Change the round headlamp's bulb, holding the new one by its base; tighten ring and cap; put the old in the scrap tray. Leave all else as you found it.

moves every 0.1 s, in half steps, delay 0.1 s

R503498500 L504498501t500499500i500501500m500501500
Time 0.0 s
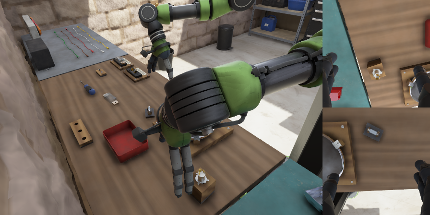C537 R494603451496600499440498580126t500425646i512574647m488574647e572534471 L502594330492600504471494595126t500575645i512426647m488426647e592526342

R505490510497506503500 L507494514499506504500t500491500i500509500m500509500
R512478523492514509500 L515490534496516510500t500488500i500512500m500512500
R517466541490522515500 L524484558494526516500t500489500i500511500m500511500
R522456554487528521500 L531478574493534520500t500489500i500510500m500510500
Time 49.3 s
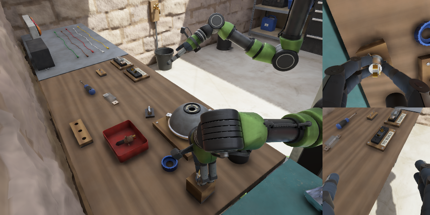C537 R511604501429565529538500593126t500425646i512574647m488574647e632601475 L522624342500600500475500597014t500516646i512485647m488486648e607585351

L500496500t500489495i500508497m500509496
L500494500500494500500t500490496m500508497
L500492500500472500500
L503494500499446502500t500491497
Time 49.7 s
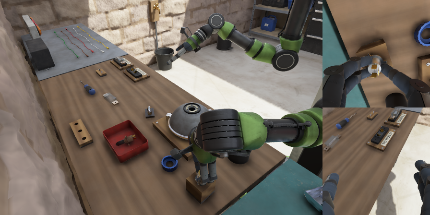C537 R511604501429565529538500593126t500425646i512574647m488574647e632601475 L522623342501600500474500597012t500515645i512485646m488486646e607585351

L503498500499426502500
L503498500500416500500
L500498500502414501500
L500498500502414501500
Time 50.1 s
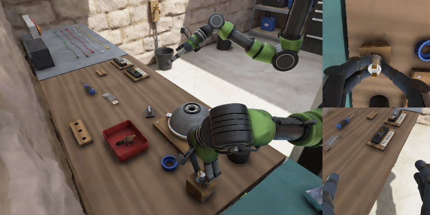C537 R511604501429565529538500593126t500425646i512574647m488574647e632601475 L522623342501600500441500581012t500515645i512485646m488486646e612588353

L500500500500416503500
L500498500499416502500
L500498500499416502500
L501498498500420500500
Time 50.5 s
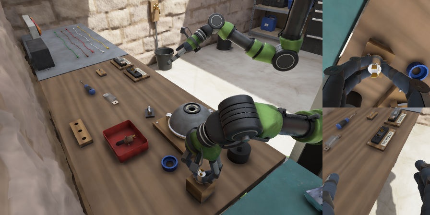C537 R511604501429565529538500593126t500425646i512574647m488574647e632601475 L522623341500600501409500542012t500515645i512485646m488486646e618592356

L500502500500444503500
L501504498500470500500
hold
L503502500500498500500
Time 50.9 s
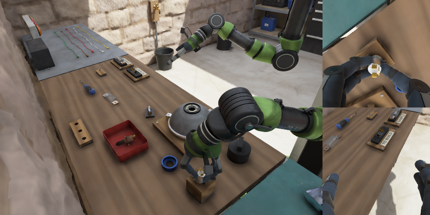C537 R511604501429565529538500593126t500425646i512574647m488574647e632601475 L522623341499600501400499506012t500515645i512485646m488486646e620593359

hold
hold
hold
Lt500493498i500507498m500506498
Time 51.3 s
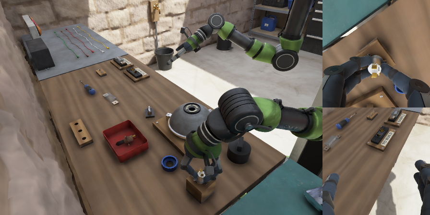C537 R511604501429565529538500593126t500425646i512574647m488574647e632601475 L522624341499600501400499505012t500515645i512485646m488486646e620593359

Lt500498499i500502499m500502499
Lt500501500i500499500m500499500
L500498500500506500500t500502500i500498500m500498500
L502498501500534500500t500503500i500496500m500497500
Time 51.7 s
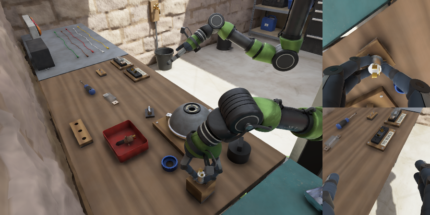C537 R511604501429565529538500593126t500425646i512574647m488574647e632601475 L522624341499600501400499506015t500516645i512484646m488485646e620593359

L502498501500566500500t500504500i500496500m500496500
L504498501500590500500t500507500i500493500m500492500
L503498500500600500500i500495500m500494500
L502498501500604500500i500497500
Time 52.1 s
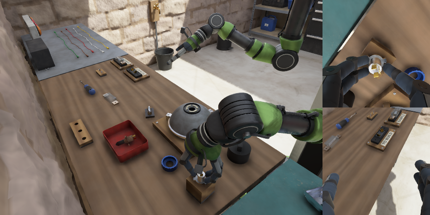C537 R511604501429565529538500593126t500425646i512574647m488574647e632601475 L522624342500600500409500542025t500522645i512478646m488479646e618592357

L502498501502604501500
L503498503502604501500
L503498503502598501500
L502498501500570500500
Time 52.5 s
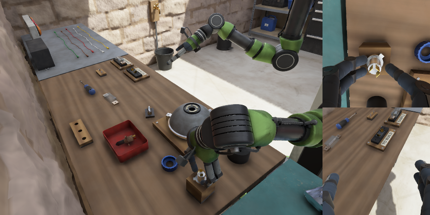C537 R511604501429565529538500593126t500425646i512574647m488574647e632601475 L522624342500600500450500586030t500524645i512477646m488477646e612588353

hold
L503498500501512498500
hold
L503498500
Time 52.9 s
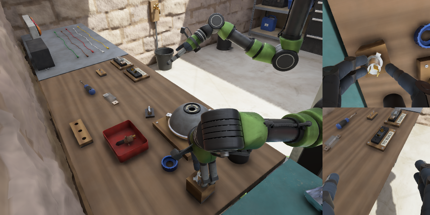C537 R511604501429565529538500593126t500425646i512574647m488574647e632601475 L522624342500600501471500596030t500524645i512477646m488477646e608585351

hold
Lt500496500i500505500m500505500
L503500497
L501500496t500496500
Lt500496500i500505500m500505500
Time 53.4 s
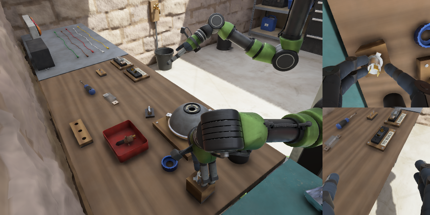C537 R511604501429565529538500593126t500425646i512574647m488574647e632601475 L522624342501600501471499596025t500522645i512480646m488480647e607585351

Lt500496500i500505500m500505500
Lt500496500i500505500m500505500
Lt500496500i500505500m500505500
Lt500501500i500505500m500501500
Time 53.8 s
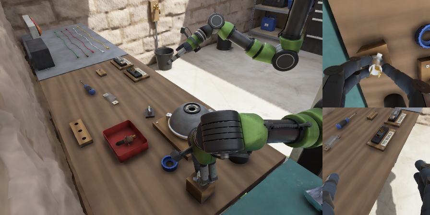C537 R511604501429565529538500593126t500425646i512574647m488574647e632601475 L522624341501600501471499596016t500518645i512485647m488484647e607585351

Lt500498499i500502499m500502499
Lt500493497i500504498m500505498
Lt500489496i500505497m500507497
Lt500492497i500504498m500505498
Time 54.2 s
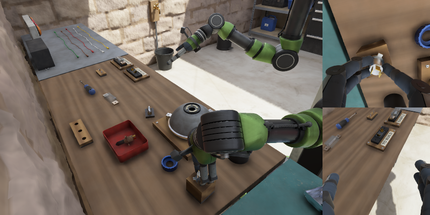C537 R511604501429565529538500593126t500425646i512574647m488574647e632601475 L522624342501600501471499596014t500518645i512487647m488486647e607585351

Li500505498m500506498
Lt500494498
hold
R503492500e500492500 L503490500t500493498i500506498e500492500
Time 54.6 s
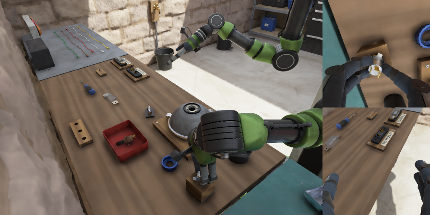C537 R511604501429565529538500593126t500425646i512574647m488574647e632601475 L522624342501600501471499596013t500516645i512486646m488486647e607585351

R503478500e500478500 L503478500m500507498e500478500
R503460500e500462500 L503460500e500462500
R503444500e496452502 L503444500e497450500
R502436501e493448502 L503434500t500492497m500507497e497446500
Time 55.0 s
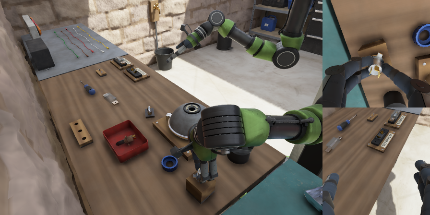C537 R511599501429564529538500593126t500425646i512574647m488574647e632598475 L522620341501600501471499596013t500516645i512486646m488486647e607582351

R502438501e496448502 L502436501e497446500
R502444501e497448500 L502442501e497446500
R503444500e499448502 L502446501e497446500
R503446500e500448500 L503446500e498446499
